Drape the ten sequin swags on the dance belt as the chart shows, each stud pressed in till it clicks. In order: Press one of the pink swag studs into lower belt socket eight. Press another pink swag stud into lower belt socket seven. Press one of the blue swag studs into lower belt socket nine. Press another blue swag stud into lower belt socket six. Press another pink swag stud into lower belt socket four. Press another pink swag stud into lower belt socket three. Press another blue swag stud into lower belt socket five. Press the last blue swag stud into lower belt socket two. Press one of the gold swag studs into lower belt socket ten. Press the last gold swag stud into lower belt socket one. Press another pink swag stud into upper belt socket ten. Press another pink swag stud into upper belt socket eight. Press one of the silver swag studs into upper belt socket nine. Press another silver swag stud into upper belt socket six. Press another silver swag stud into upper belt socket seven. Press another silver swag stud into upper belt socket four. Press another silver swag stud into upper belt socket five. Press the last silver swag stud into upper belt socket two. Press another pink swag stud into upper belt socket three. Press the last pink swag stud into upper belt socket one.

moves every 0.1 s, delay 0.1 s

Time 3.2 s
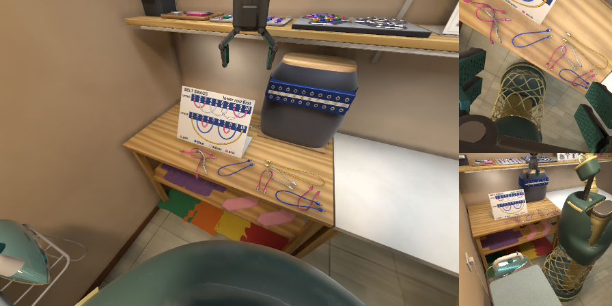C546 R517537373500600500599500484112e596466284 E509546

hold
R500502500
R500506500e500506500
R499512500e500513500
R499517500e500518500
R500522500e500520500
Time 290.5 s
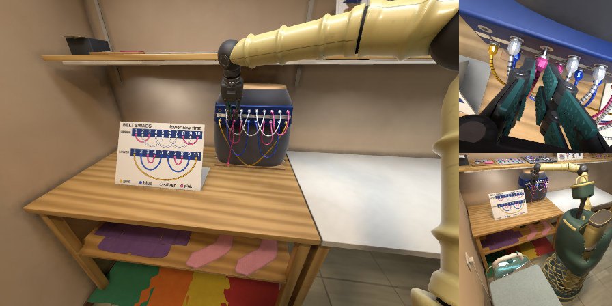C528 R509542419505589544599500489013e597487316 E491528

hold
R500499501501500500490
hold
hold
hold
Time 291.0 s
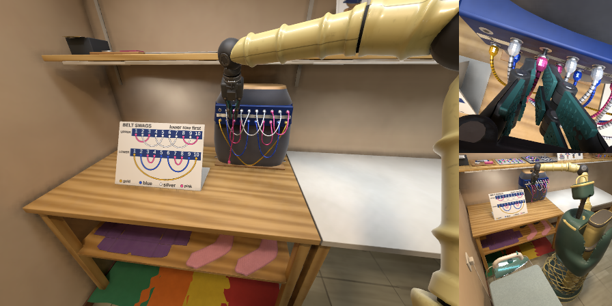C528 R509542419505589545599500489012e597487316 E491528

hold
hold
R500501501505501499500
R500502502508500499500
R500501502
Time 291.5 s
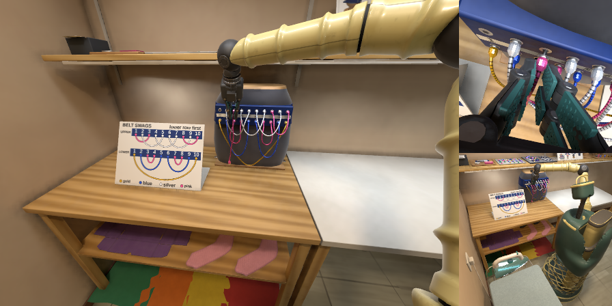C528 R509542420506587548599500488012e597486315 E491528

R500500503502500500500
R500500505
R500500506
R501500507
R501500508
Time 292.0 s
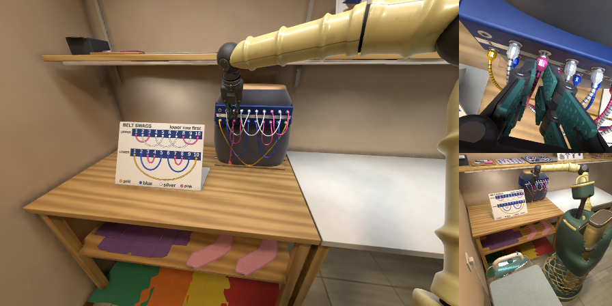C528 R509543421506586551599500488012e597485315 E491528

hold
hold
hold
hold
R500500504499499500500
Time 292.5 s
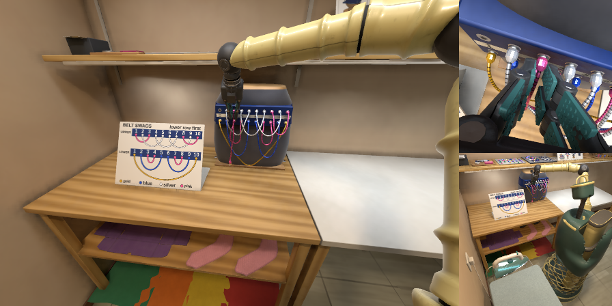C528 R509542422506586551599500488012e597486315 E491528

R501500505498498500500
hold
hold
hold
R500500503500500500510
R499500501
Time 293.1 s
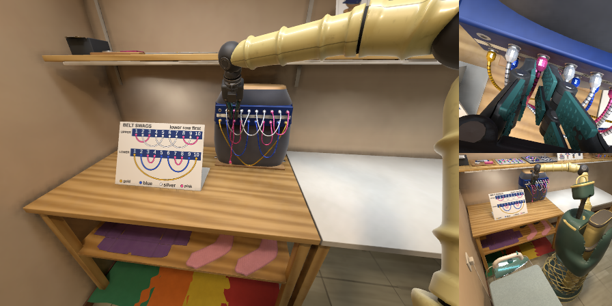C528 R509542422505587549600500490012e597486316 E491528

hold
hold
R500499499
hold
hold
hold
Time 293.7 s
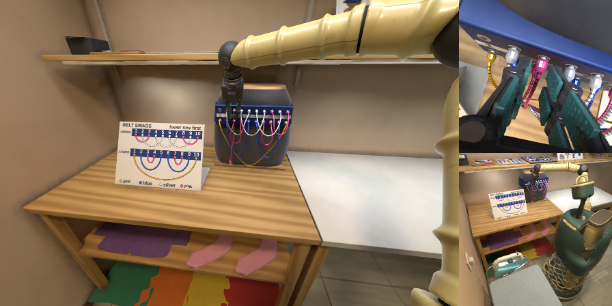C528 R509542422505587549600500490022e597486315 E491528

hold
R499493494e503500498
R498486487500499499500e504497494
R496484475500490494500e507493488
R494487465500479488508e511493485
R494499463500471483500e514497488
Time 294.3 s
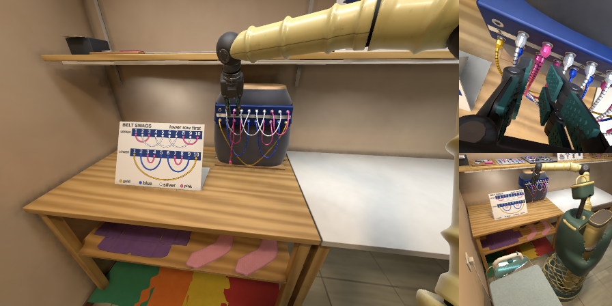C528 R508537414505587549600493501022e599485312 E491528

R495511466500466480500e515501492
R495518468500464478500e514503495
R495518467500463477500e512503496
R495516466499464477500e510502496
R495516467499464476500e508502497
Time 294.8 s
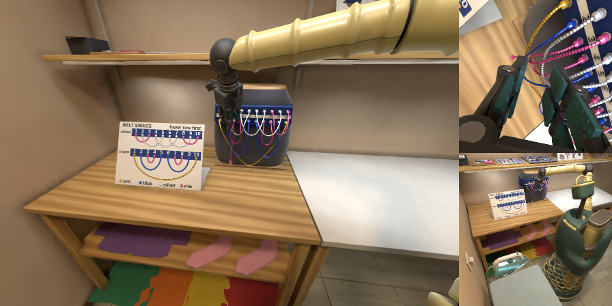C528 R505544395506584554568457560030e607485308 E491528

R495518469500465476500e507502498
R495519471500465476500e505502498
R496520475500466475500e502502500
R496522481501466474500e500502502
R496526488503467474500e497501505
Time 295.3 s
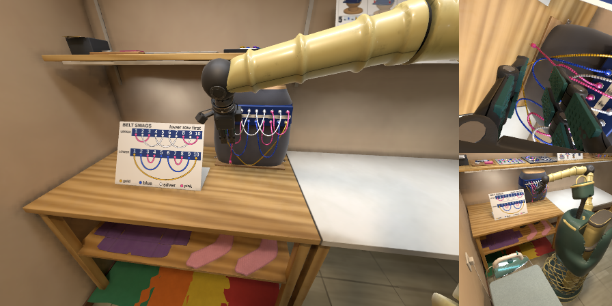C528 R503554379507581559492442581030e610485306 E491528

R498529494504468473500e495502507
R499532503505468472500e491502510
R500536512506469471500e487503513
R501539521507472470500e481503516
R501540526508474469500e476504519
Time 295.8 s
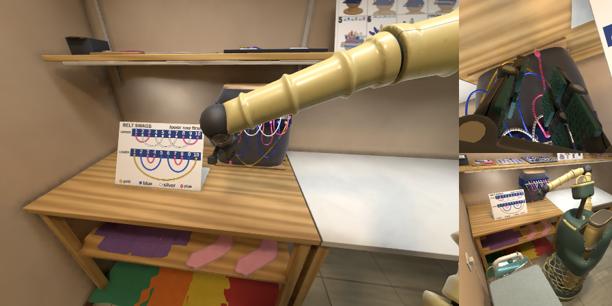C528 R502572381509570571422461548030e606487311 E491528

R501538529508477471500e475505520
R502534531507482476500
R503527532506488484500
R504520532504494491500e490511516
R504513527503497496500e495511514
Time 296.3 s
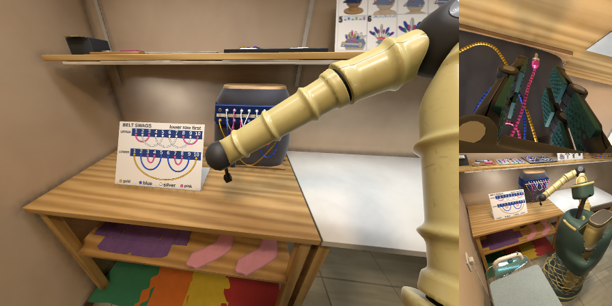C528 R503590397511556582401497515030e593489321 E491528

R503509520502499498500e497508510
R501504511
R500501503
hold
hold
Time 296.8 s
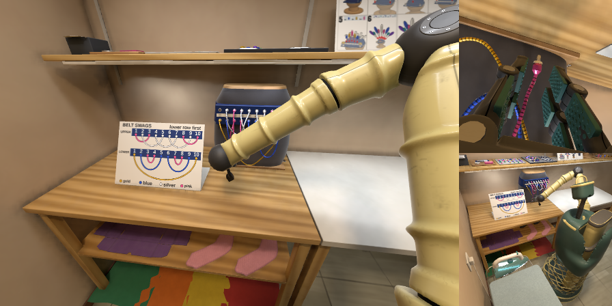C528 R504594404511554584401500513030e591493326 E491528

R499500505499500497500
R499500511497500495500
R499501514497500494500
R501501513498500495500
R501501512499500497500
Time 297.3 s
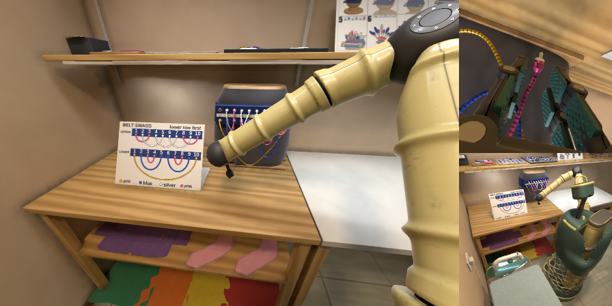C528 R504594409515556582401508513030e587492326 E491528

R500501509
R500500505
Re504503502
R500499500
hold
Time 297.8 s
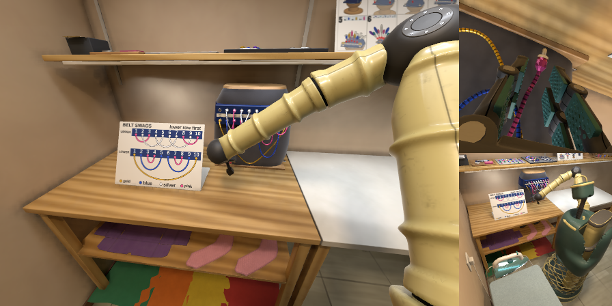C528 R505594412516556581401510513030e586493327 E491528

hold
hold
hold
hold
hold
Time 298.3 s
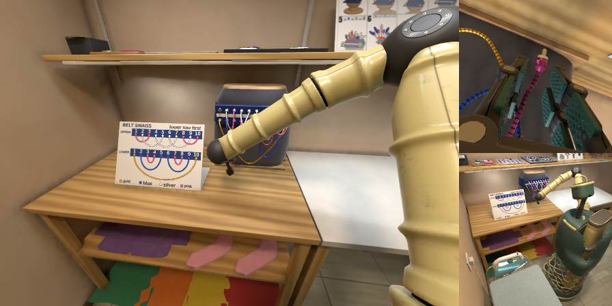C528 R505594412516556581401509513030e586493328 E491528

hold
hold
R500500500500500500470
hold
hold
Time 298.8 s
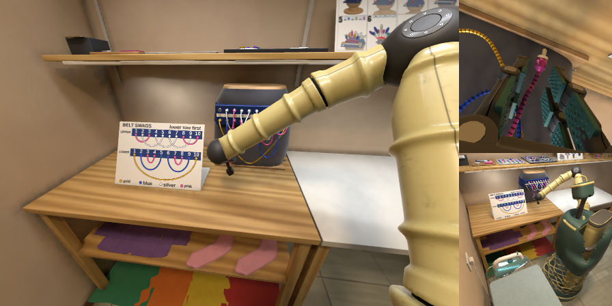C528 R505594412516556581401509513020e586493328 E491528

hold
hold
hold
hold
hold
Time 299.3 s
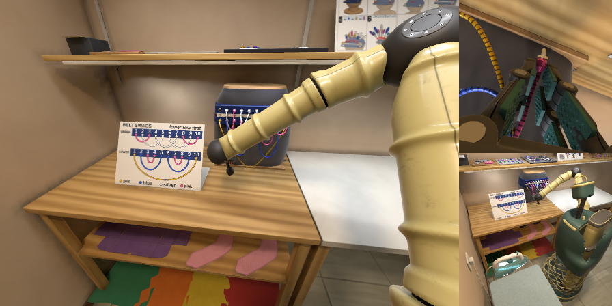C528 R505594412516556581401509513012e586493328 E491528

hold
hold
hold
hold
hold
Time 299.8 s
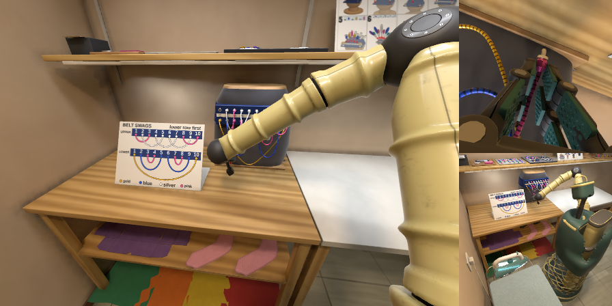C528 R505594412516556581401509513012e586493328 E491528

hold
hold
hold
hold
hold
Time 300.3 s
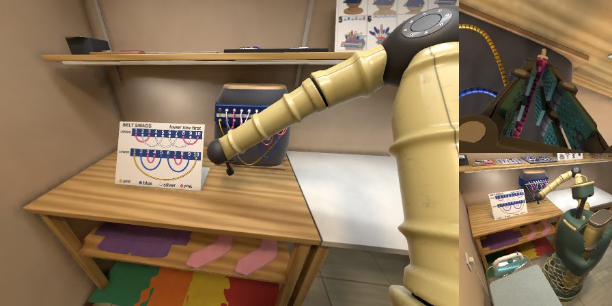C528 R505594412516556581401509513012e586493328 E491528

hold
hold
R499496492
R497490483499501502500
R495479472499506510500
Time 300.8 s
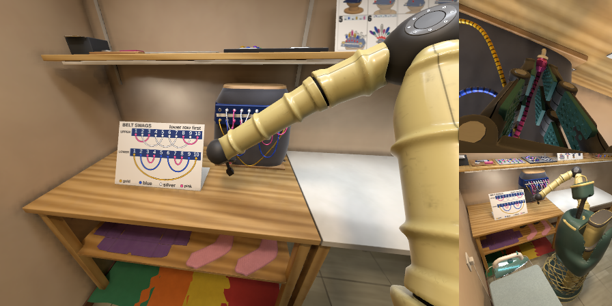C528 R504593410516556581401509513012e586493327 E491528

R493472468498513518500e517492485
R493470477497520526500e520498490
R492472489496525532500e519503496
R492473495496527533500e516505498
R493474496496528532500e512504499
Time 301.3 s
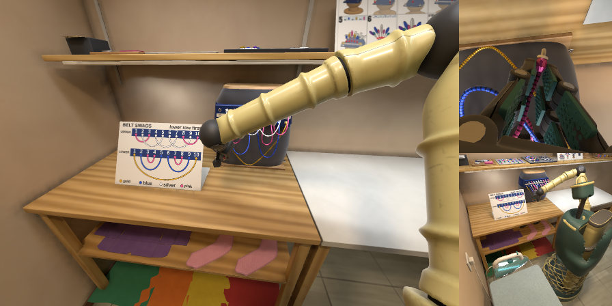C528 R500579399514566573416468545012e595490321 E491528

R494474497496530531500e509503499
R493474497496531530500e506501499
R493475497496531528500e503500498
R493475497496532527500e500498498
R493476499496534527500e498497497
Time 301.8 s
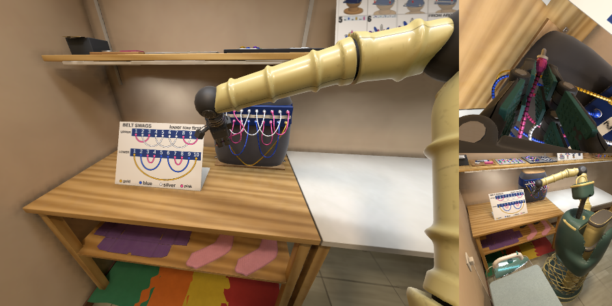C528 R497564397511579561482442579012e599491320 E491528

R493477501497534525500e496496497
R494479504498535524500e494495497
R494481506499536523500e492494497
R495483508501536522500e490493497
R495485511502536522500e490493497
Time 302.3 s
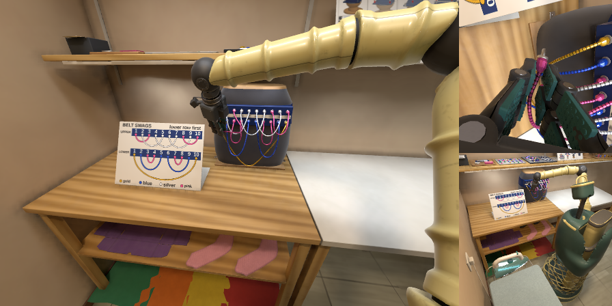C528 R494552399509586550560455566012e596488318 E491528

R495486513502536522500e489493497
R496487513502537521500e487493497
R496487514503536520500e487493497
R496487515503534519500e487494498
R498490521502527515500e487498503
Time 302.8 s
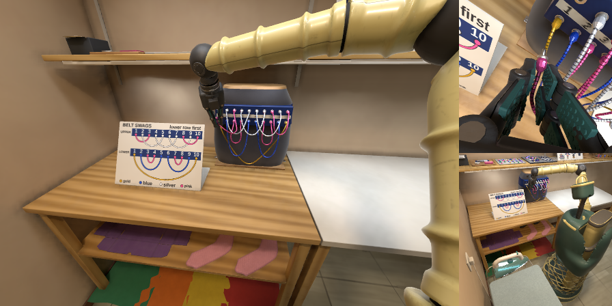C528 R492545406508587548599487506012e590485317 E491528

R500494527502517510500e488503507
R501498525501508505500e492505509
R502499519e494505508
R501499511e497503505
hold
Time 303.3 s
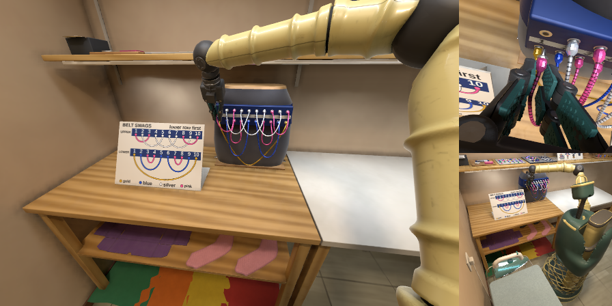C528 R492543418508588547599500483012e584486320 E491528

hold
hold
hold
hold
hold
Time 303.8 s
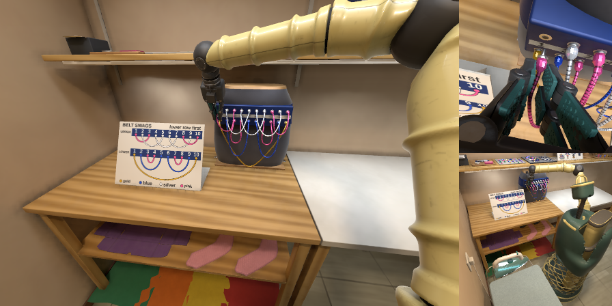C528 R492543418508588548599500483012e584486320 E491528

R499498502500501500500
R499497506
R499498506499501499500
R499499505
R499499503
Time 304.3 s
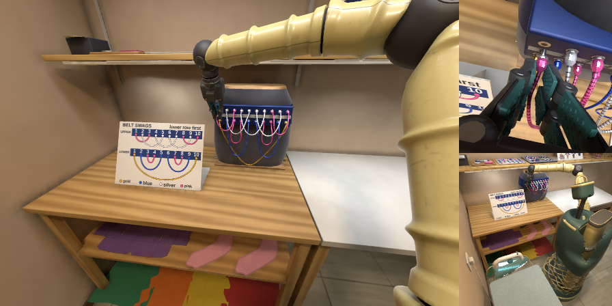C528 R492542420509588546598500482012e582486321 E491528

hold
hold
hold
hold
hold
